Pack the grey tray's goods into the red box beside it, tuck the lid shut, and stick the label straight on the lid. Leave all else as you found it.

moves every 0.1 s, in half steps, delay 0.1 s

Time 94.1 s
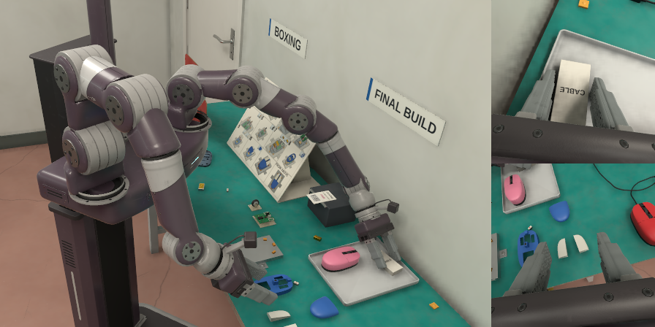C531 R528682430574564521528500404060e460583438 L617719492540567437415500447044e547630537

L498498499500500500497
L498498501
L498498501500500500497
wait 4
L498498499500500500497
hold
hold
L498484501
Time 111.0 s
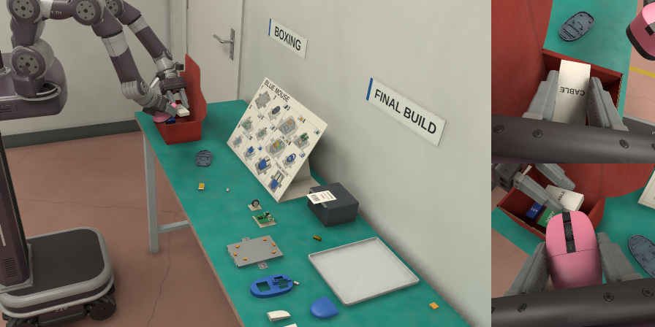C531 R442682641532564569591500458061e394582595 L452694666539567437415500448039e384603693

L496498499500500500500
L498498499
hold
L498504501
L498532501
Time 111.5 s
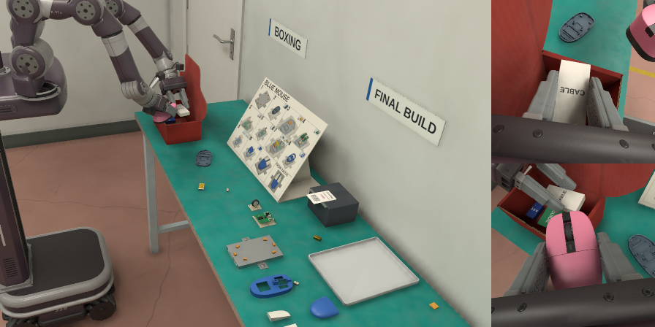C531 R442682641532564570591500458061e394582595 L452694666539567437415500448039e384603693

L498562501500502500500
L498572501
L497570503
L498564501
L498554501501500498500
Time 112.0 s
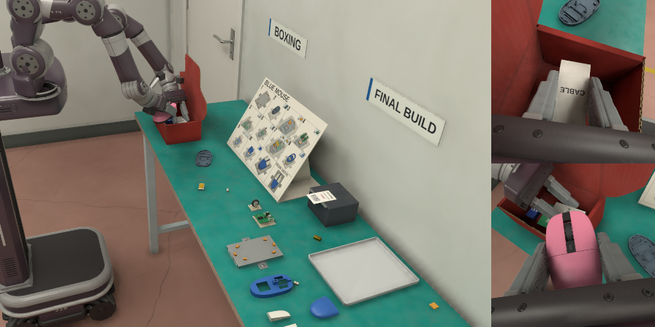C531 R442682641532564569591500458061e394582595 L452709666538567436414499449039e386617694

L498538501
L498524501500500500509
L498510499
hold
hold
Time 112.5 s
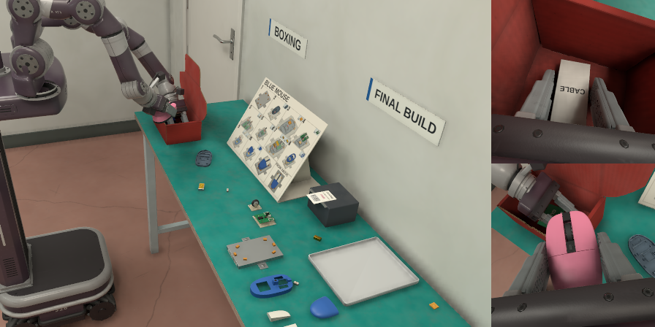C531 R442682641532564569591500458061e394582595 L452719666537567436414499449048e387627694

hold
hold
L498476501
L498452501
L498426499
L496408499500500500500
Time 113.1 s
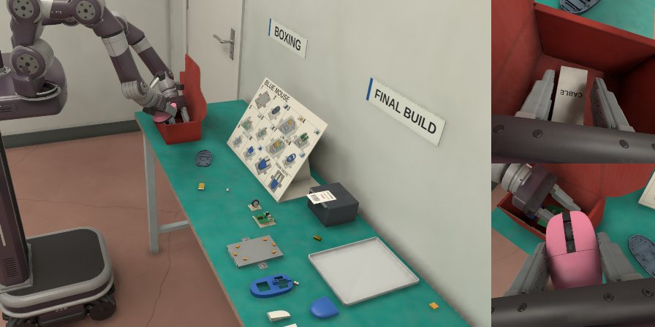C531 R442682641532564570591500458061e394582595 L452712667538567436414500449048e386622694

L493402504500498500500
R497498503 L486412512500494500500
R498502520498492499500 L470436531500486500500
R499506539496482499500 L450460550498478499500
R499510558494474500500 L440476561498472499500
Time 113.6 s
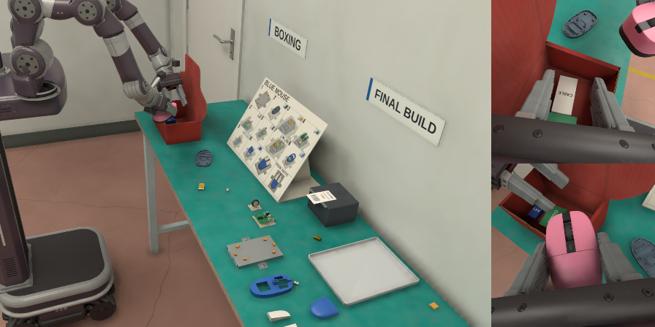C531 R443683644529565570593500462061e395583596 L447691671544567440419501441048e381599695

R501514573494468500500 L434482568498468499500
R500516577494464500500 L431484571498466499500
R500514575494464500500 L431484569498466499500
R500514577494464500500 L431484569500466500500
R500514575494464500500 L431484569500466500500
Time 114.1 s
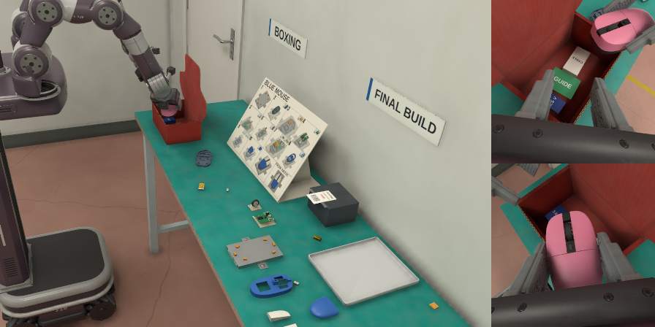C531 R443687665506570571600499494061e403588607 L429686690562565456441500419048e367587702

R502514576494464500500 L431486569498466499500
R503514574494466500500 L434486568498468499500
R501512559494472500500 L445488557500474500500
R499506537496482501500 L459492540500480500500
R499502518500490500500 L477496520
